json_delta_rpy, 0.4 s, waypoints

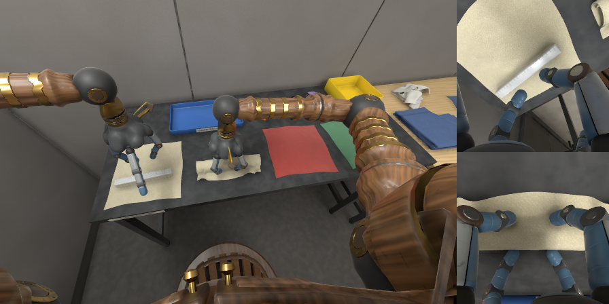R 504 -75 26, 0 0 -100, 72 70 0, 78, tips 0 -49 179, 48 0 178, 0 49 179, -48 0 179. L 508 224 131, -1 0 -100, 14 -99 0, 36, tips 0 28 179, 146 0 157, 0 -28 179, -146 0 157. Base. Head -10 54. Camera 108 -12 653, 58 -10 -81, -17 -99 0

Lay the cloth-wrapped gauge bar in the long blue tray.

{"right": {"position": {"x": 0.0, "y": 0.0, "z": -4.0}, "rotation": {"roll": 0.0, "pitch": -0.1, "yaw": 0.0}, "thumb": {"thumb_x": 0.0, "thumb_y": -0.3, "thumb_z": 0.1}, "index": {"index_x": 0.4, "index_y": 0.0, "index_z": 0.1}, "middle": {"middle_x": 0.0, "middle_y": 0.4, "middle_z": 0.1}, "ring": {"ring_x": -0.4, "ring_y": 0.0, "ring_z": 0.1}}, "left": {"position": {"x": 0.0, "y": 0.5, "z": -0.1}, "rotation": {"roll": 0.0, "pitch": -0.1, "yaw": -0.9}, "grip": 0.19, "index": {"index_x": 0.1, "index_y": 0.0, "index_z": 0.3}, "middle": {"middle_x": -0.1, "middle_y": -0.6, "middle_z": 0.5}, "ring": {"ring_x": 0.0, "ring_y": 0.0, "ring_z": 0.2}}, "base": {"forward": 0.0, "left": 0.1, "turn_left": 0.0}}
